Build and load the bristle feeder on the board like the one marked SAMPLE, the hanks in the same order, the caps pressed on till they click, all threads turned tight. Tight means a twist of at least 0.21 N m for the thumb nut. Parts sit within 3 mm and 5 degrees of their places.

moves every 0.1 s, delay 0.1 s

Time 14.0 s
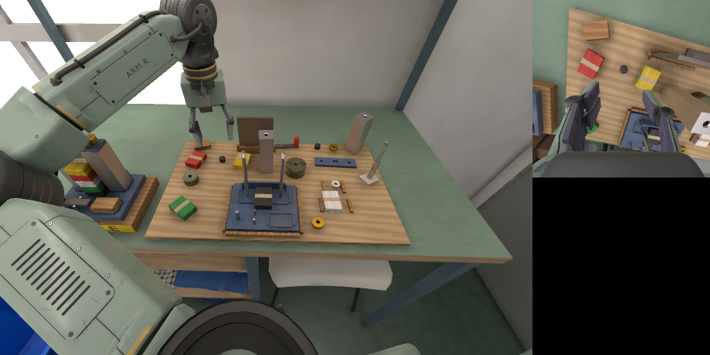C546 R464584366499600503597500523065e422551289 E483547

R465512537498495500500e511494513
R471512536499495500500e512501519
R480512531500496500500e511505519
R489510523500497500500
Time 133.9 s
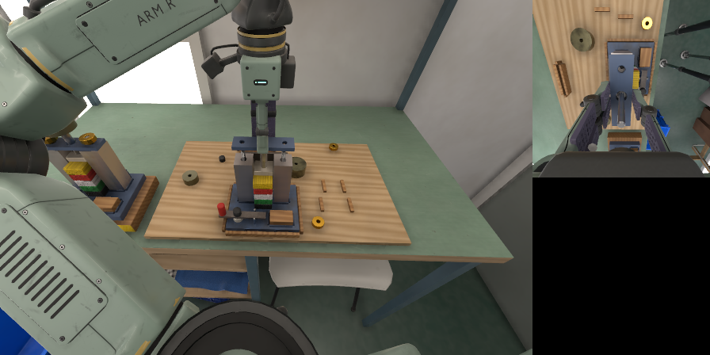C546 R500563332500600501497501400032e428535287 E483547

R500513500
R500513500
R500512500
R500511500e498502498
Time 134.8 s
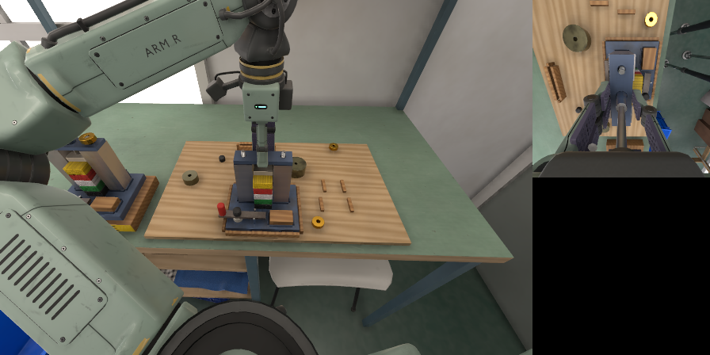C546 R499571332500600500497500400032e427538286 E483547

R500501500500500500506
hold
hold
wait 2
R500496500
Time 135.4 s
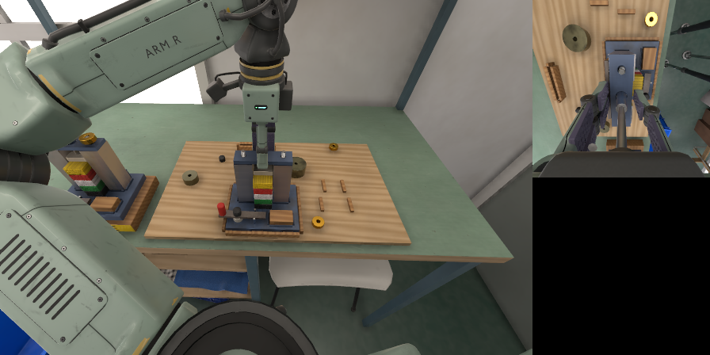C546 R499571332500600500497500400038e426538286 E483547

R501491500
R505483502
R511476505500499500504
R523475510e523479514
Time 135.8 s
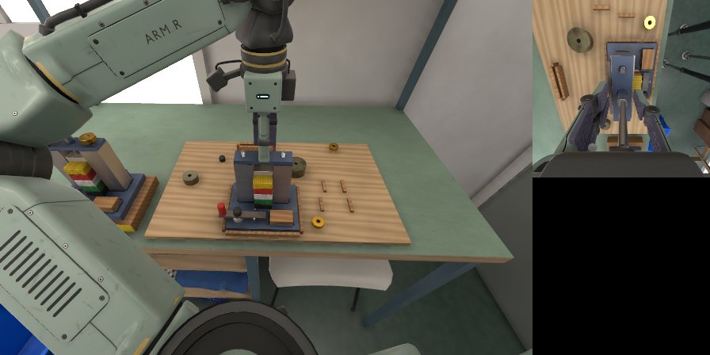C546 R502564333500600500498500400040e430535288 E483547

R533479516500499500500e531477520
R540483524500498500500e538487533
R542487530500498500500e541498540
R541491535
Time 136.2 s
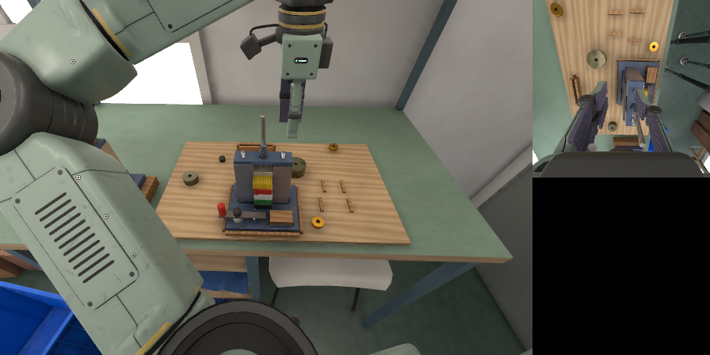C546 R518556343500600500500500400042e445530301 E483547

R537492537501498500500
R534492540501498500500
R500501501500500500500
hold
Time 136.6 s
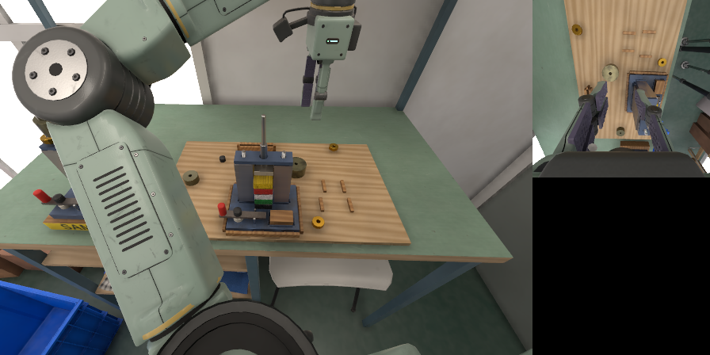C546 R525555349500600500501500400042e454529307 E483547

hold
hold
hold
R501512497
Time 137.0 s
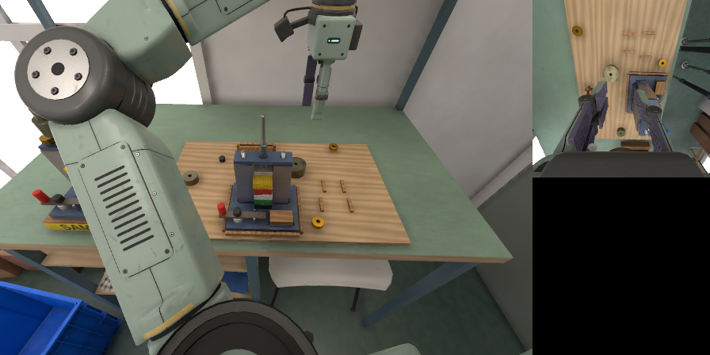C546 R525555349500600500501500400042e454529307 E483547

R503523494
R506534496500499500500
R510539502e497513507
R515538516500499500500e506512512
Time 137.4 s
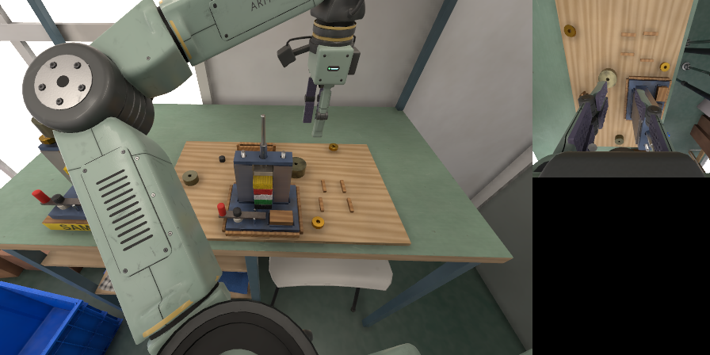C546 R528568348499600500502500400042e451534309 E483547

R518533528e516513518
R520530534e521515521
R520529536501499499500e522515520
R520528537
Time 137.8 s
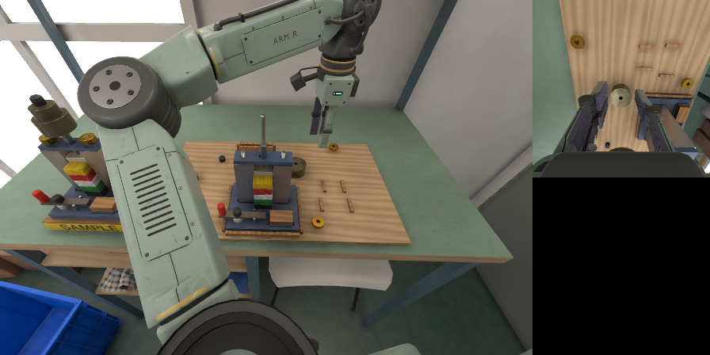C546 R536582362500600499503499400042e460540318 E483547

R520528536501499500500
R518529533501499500500
R516529528
R512524521501499499500e515511509
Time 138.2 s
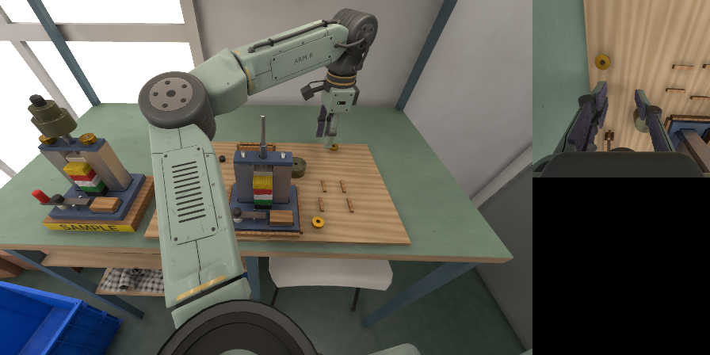C546 R544595376500600499504499400042e470548326 E483547

R508516513
R504508507
hold
hold
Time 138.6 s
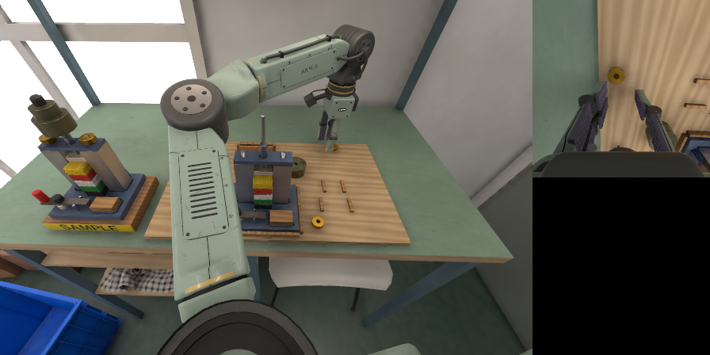C546 R546599379500600500504500400042e473550327 E483547

hold
hold
hold
Re502487496
Re504473491
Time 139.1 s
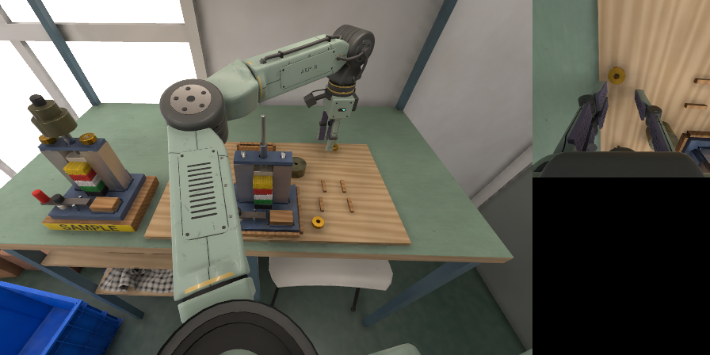C546 R546599379500600500504500400042e473548326 E483547

Re506469489
Re508471489
R500500500e510473489
Re511474488
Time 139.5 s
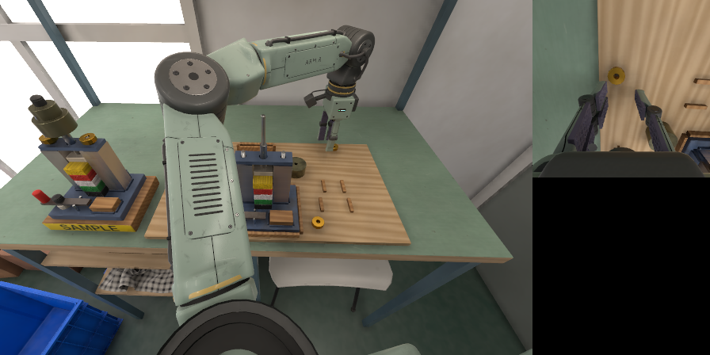C546 R546599379500600500504500400042e477535321 E483547

Re509481491
hold
hold
R509501503e506508506
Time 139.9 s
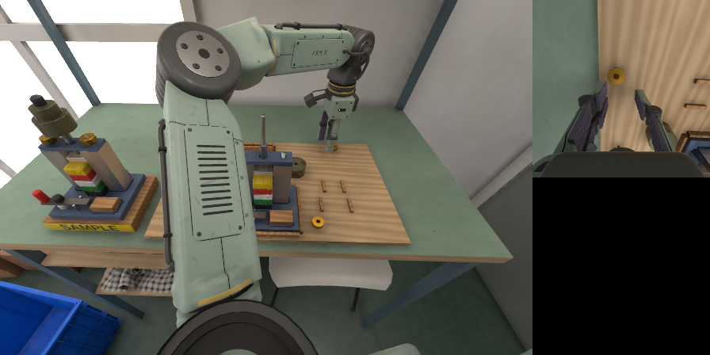C546 R546599379500600500504500400042e479530319 E483547

R517502506e511516512
R516506505500500501500e510516511
R511509503e506514509
R505511502e500512506
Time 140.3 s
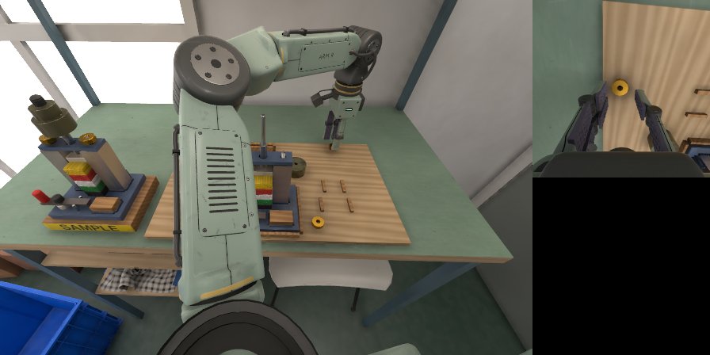C546 R552601381500600500504500400042e483537324 E483547

R501512501e497511505
R500508500
R500503500
hold
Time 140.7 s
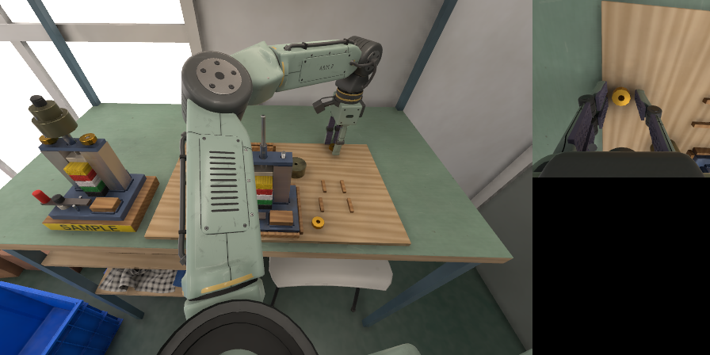C546 R553605381500600500504500400042e482540325 E483547

R500500500500500500460
R499500500500500500460
R500500500500500500460
R500499500500500500462
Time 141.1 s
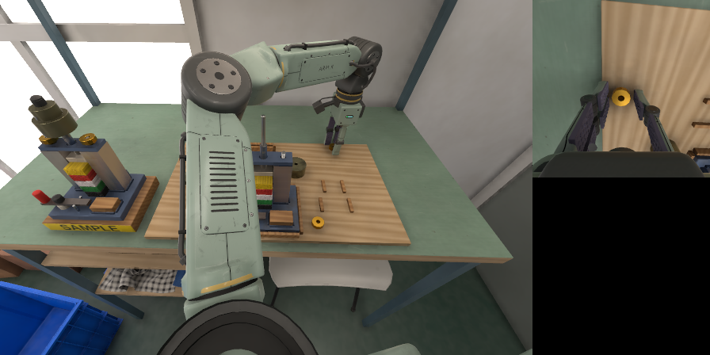C546 R553605381500600500504500400031e482540325 E483547

hold
R500500500
hold
hold
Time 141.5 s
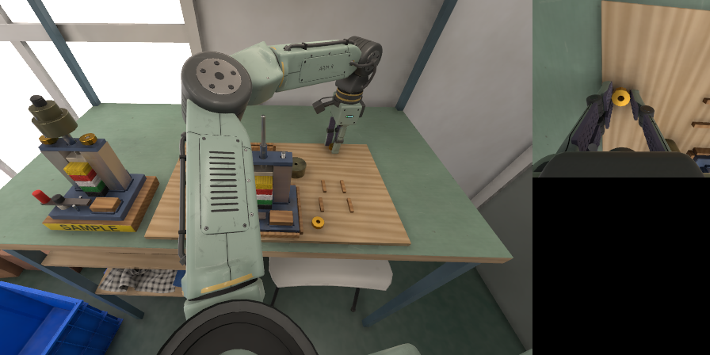C546 R553605381500600500504500400026e482540325 E483547

hold
hold
hold
R500496500
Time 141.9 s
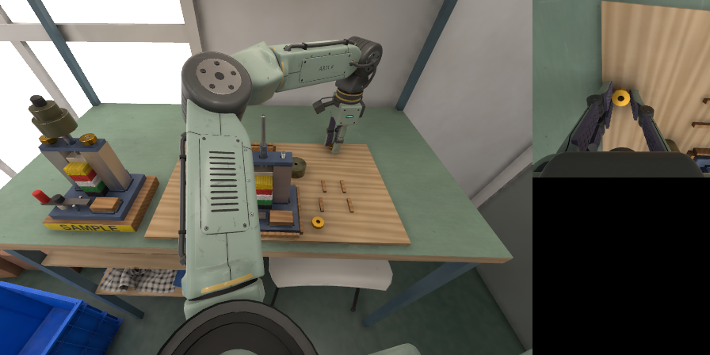C546 R553605381500600500504500400026e482540325 E483547

R500491499500499500500e497503500
R498481496500497500500e494505501
R495473490500494500500e489504500
R490468479500491500500e479504497
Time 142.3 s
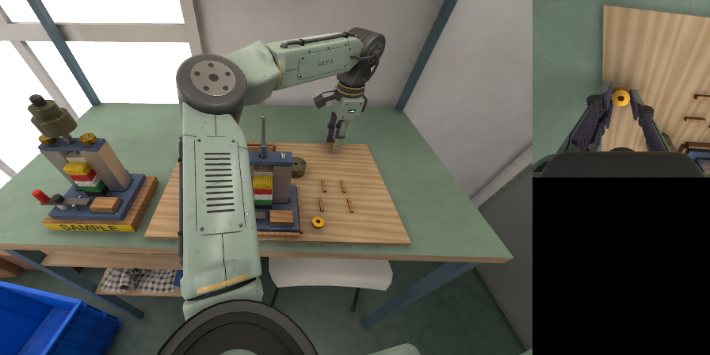C546 R552597379500600500509500400026e479541325 E483547

R485468469500489500500e473504495
R482470463499488500500e470498490
R481473459499486500500e470498489
R480478458499486501500e471495486
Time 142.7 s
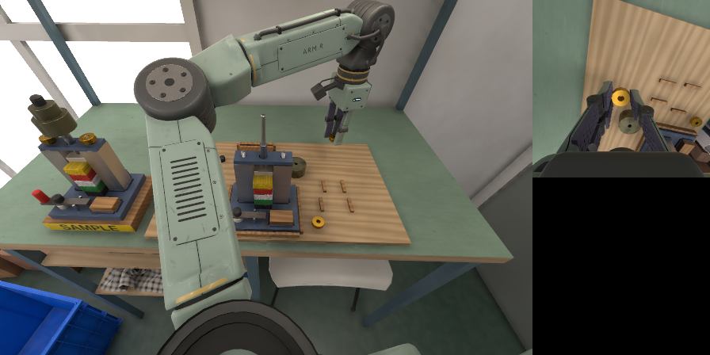C546 R545584364500600501527501404026e466541321 E483547

R478480456499485501500
R478480455498484500500
R478480456498484500500e473496483
R477480457499484500500e474498483
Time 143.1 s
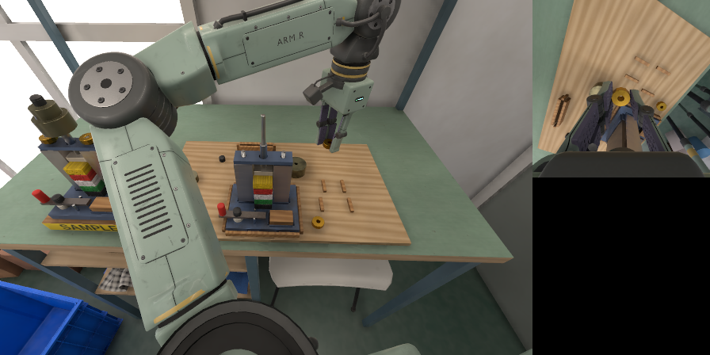C546 R535575345500600501549501413026e453537313 E483547

R476481459499485500500e475492477
R473479460498485500500e474487471
R470477463498484500500
R464480468499484501500
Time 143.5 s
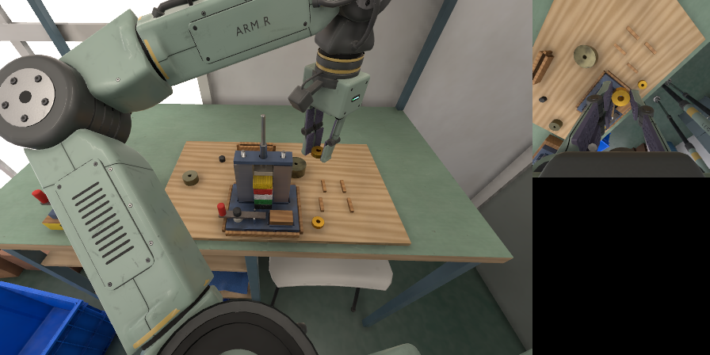C546 R524566328501600501568500426026e441533301 E483547

R460485472499486501500
R457490477498487500500e469504463
R457495483498488500500e471507465
R460499494499490500500e477506468
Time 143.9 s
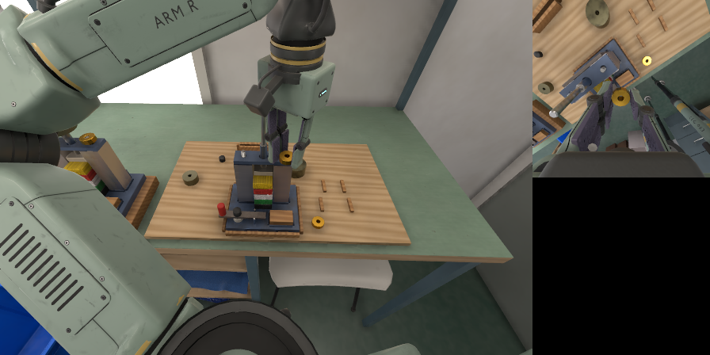C546 R506561318500600501581500441026e428534285 E483547

R465502507499491500500e484504475
R471505521499493501500e491506489
R476506530500495501500e496507500
R483506529e499506505
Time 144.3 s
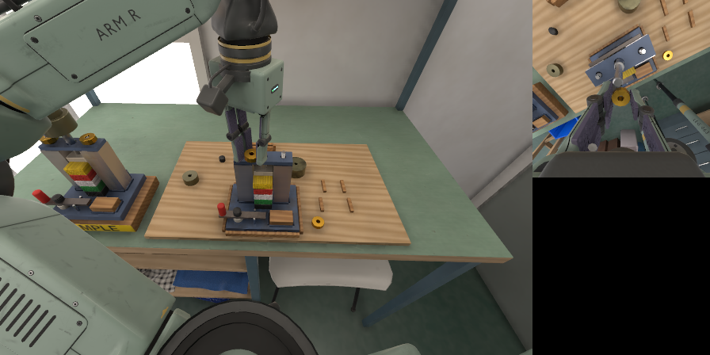C546 R492563325500600500587500451026e423537279 E483547

R490504523
R496502512
R499500504500500500500
hold
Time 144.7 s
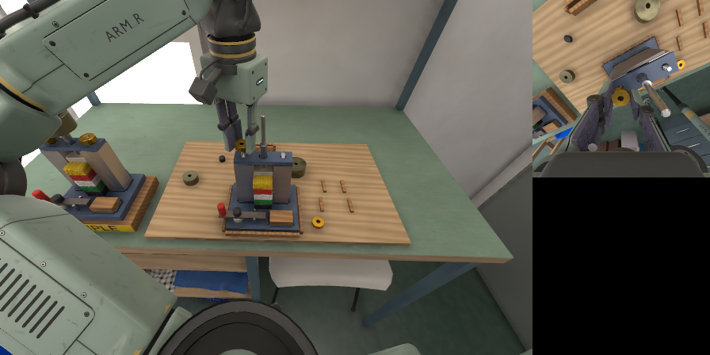C546 R489564332500600500587500451026e424538281 E483547

R501500500
hold
hold
R500503500
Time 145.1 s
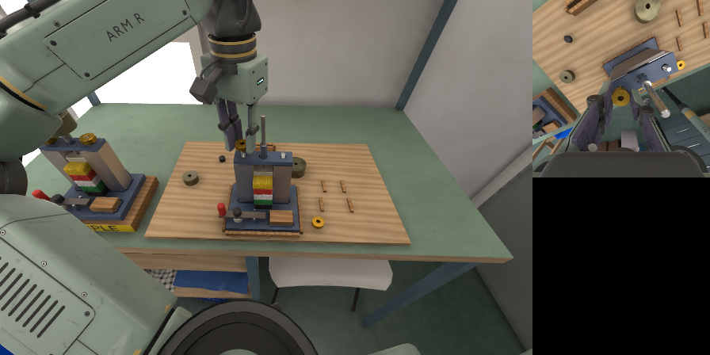C546 R490564332500600500587500451026e424538281 E483547

R501506500501500500500
R501508500
R500508500500504500500
R500506500500523499500e498507502
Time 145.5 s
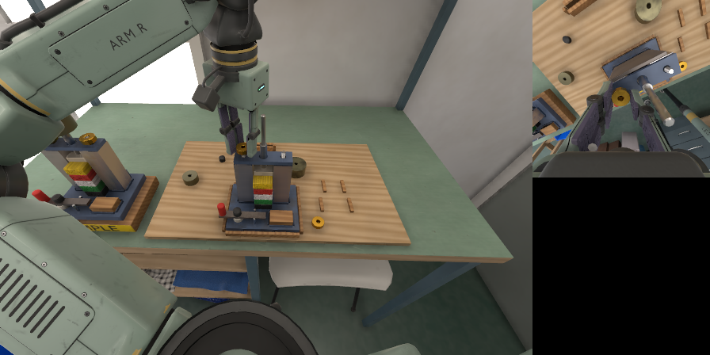C546 R490567332500600501586501449026e423540282 E483547

R500502500500544500500e499504502
R500501500500553500500e499504503
R500501499500555500500e499503501
R501501499500555500500e500501500
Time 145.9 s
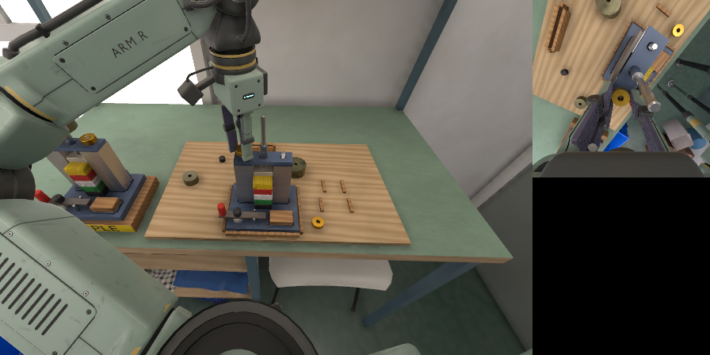C546 R490567332500600501530501405026e422542282 E483547

R501501500500556500500e500498497
R500501500500556500500e500499499
R500501500501552500500e499501500
R500501500501533500500
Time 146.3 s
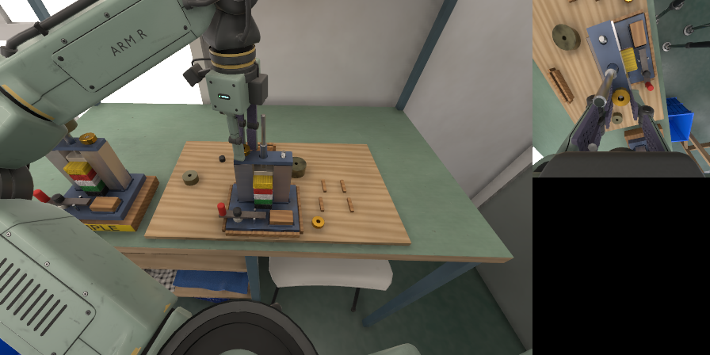C546 R490567332501600500452501412026e422542282 E483547

hold
R501501500
R501501500500500500500
R500500500
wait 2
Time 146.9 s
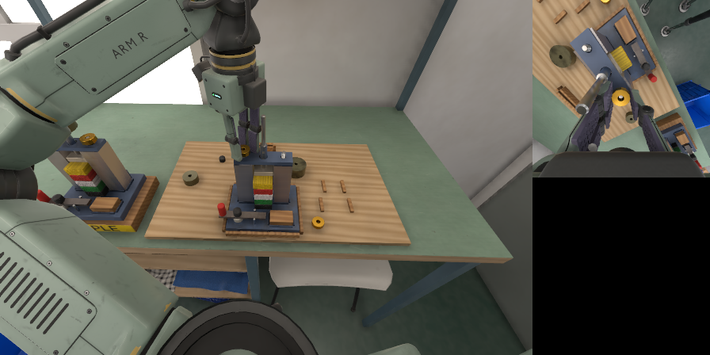C546 R490567332500600501442501418026e422543283 E483547

hold
R500501500500504500510
R500501500500504500508e500495496
R501501500500482500500e502481485
R501500499500458500500
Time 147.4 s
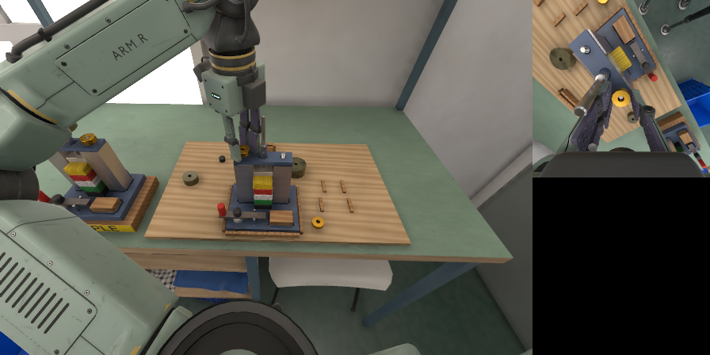C546 R490568332501600500442501418034e423539280 E483547

R500500499500447500500
R500500501500445500500e503488490
R500500501500445499500e501498498
R500500501500444499500e499503502
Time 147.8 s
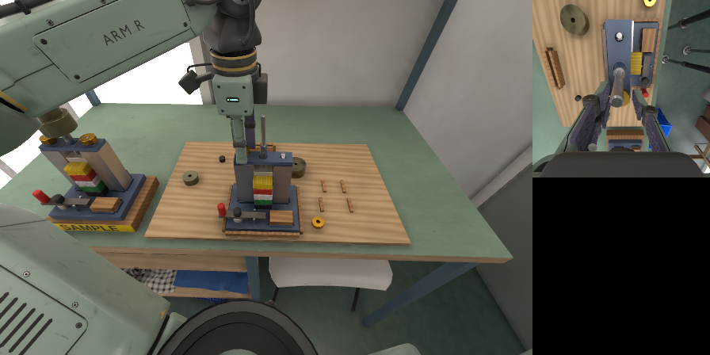C546 R490568332500600501518501402034e424533275 E483547

R500499500500445500500e499500500
R500500500500449500489e500498499
R500500500500464500500
Re499504503
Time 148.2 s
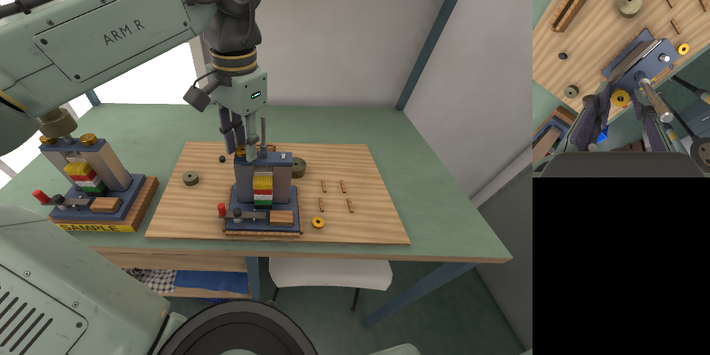C546 R490568332500600501581500442032e424532275 E483547

R500500500500516500500
R500500500500542500500
R500500500500554500500e496526520
R500500500500556500500e499510508
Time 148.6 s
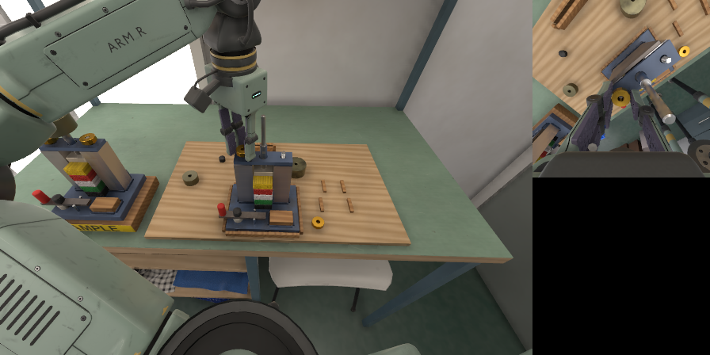C546 R490568332500600501559501419026e422542282 E483547

R500500500500556500500e500500500
R500500499500555500500e500497497
R500500499500555501500e500499499
R500500499500552501510e500500500
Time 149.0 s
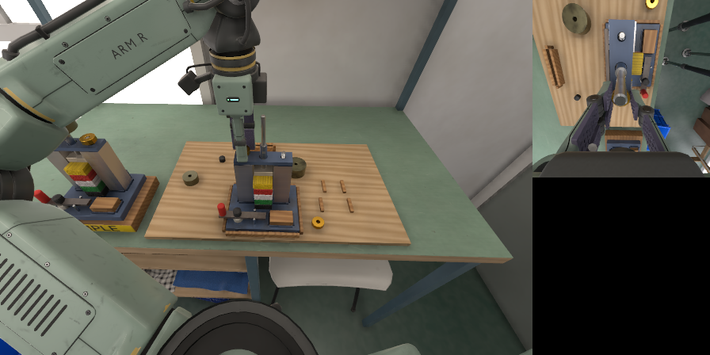C546 R490568331500600501479501402026e422542282 E483547

R500500500500537500507
R500500500500515500500
R500500500500485500500e501489491
R501500500500458500500
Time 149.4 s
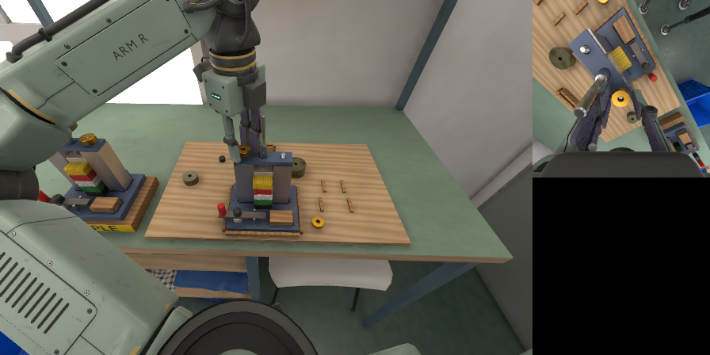C546 R490568331500600501442501419033e422541281 E483547

R500499500500446500500
R500500500500444499500e503482485
R500500500500444499500e501494494
R500500500500444500500e500499499
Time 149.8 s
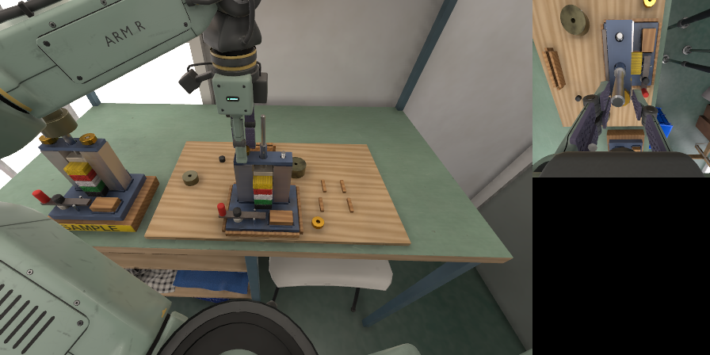C546 R490568331500600501516501401033e424533275 E483547

R500500501500444500500e500502502
R500500500500448500490e500499499
R500500500500464499500e500500500
R500500500500484500500
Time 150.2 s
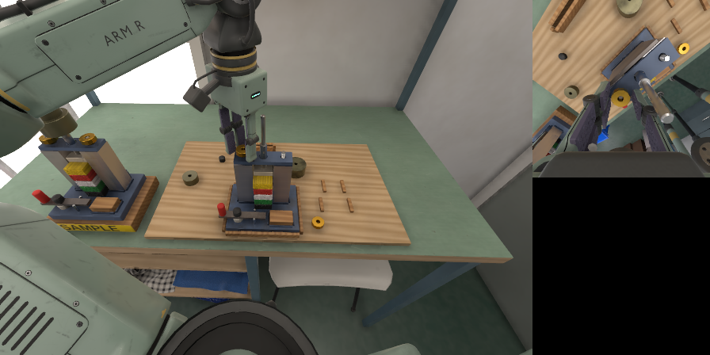C546 R490568332500600501581500442032e424533275 E483547

R500500500500516500500
R500501500500542500500
R500501500500554500500e496528522
R500501500500556500500e499510508
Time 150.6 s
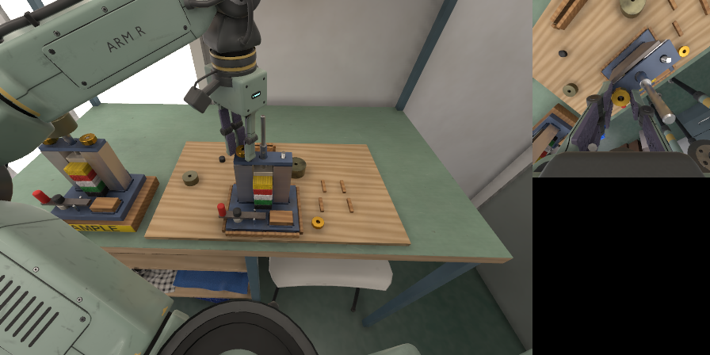C546 R490568332500600501559500419026e422541282 E483547

R500501500500557500500e500500500
R500501500500556500500e500501500
R500501500500555500500e500504503
R500501500501552500510e500500500
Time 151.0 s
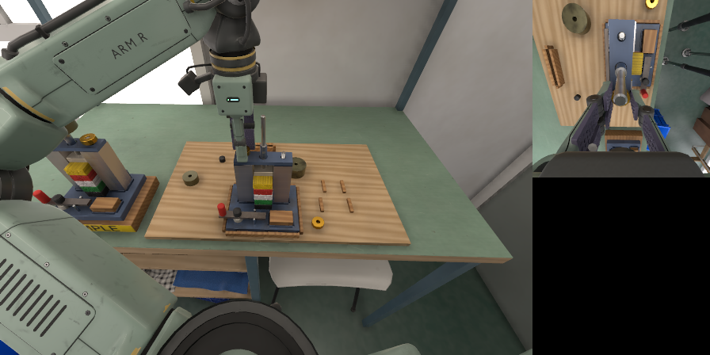C546 R490568332500600500479500402026e422542282 E483547

R500500499501536500507e500499499
R500500499
R500500500500484500500e502489492
R500500501500459500500
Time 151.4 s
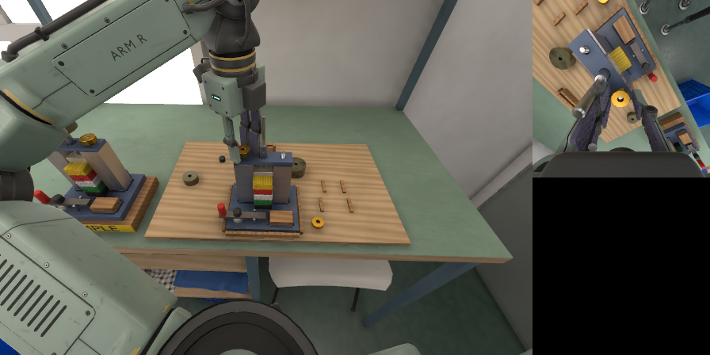C546 R490568331501600501443501418033e422540280 E483547

R501499500500448500500
R501500500500444499500e504481485
R500500500500445499500e501494494
R500500501500445499500e500502502
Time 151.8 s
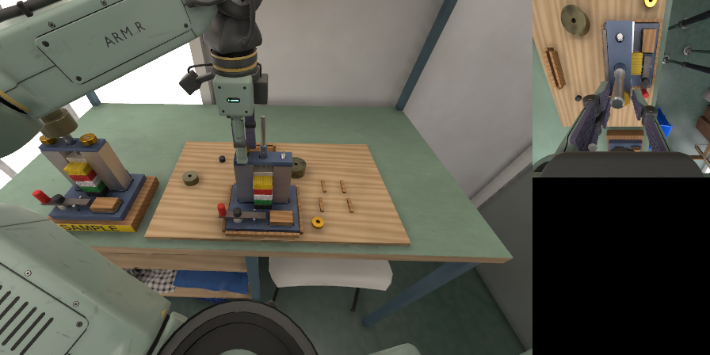C546 R490568331500600501518501402033e424533275 E483547

R500500501500445499500e500502502
R500500500500447500490e500501501
R500500500500463500500
hold
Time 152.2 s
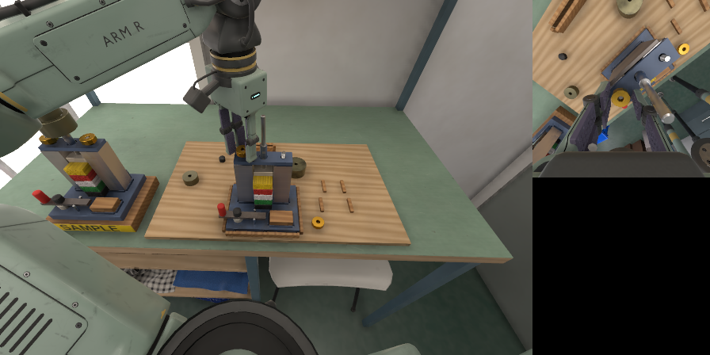C546 R490568332500600501581501442029e424533275 E483547

R500500500500516500500
R500500499500542500500
R500500499499553500500e496527522
R500500499500555500500e499515513
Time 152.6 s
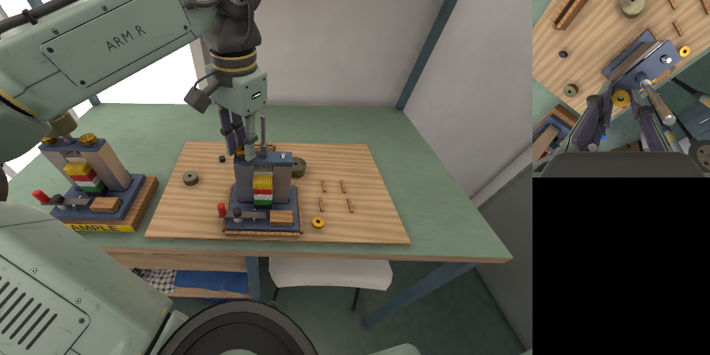C546 R490568331500600501559501419026e422540281 E483547

R500500499500556500500e499505504
R500500499500556500500e500501501
R500500499500556501500e500498498
R500500499500553501510e500501501
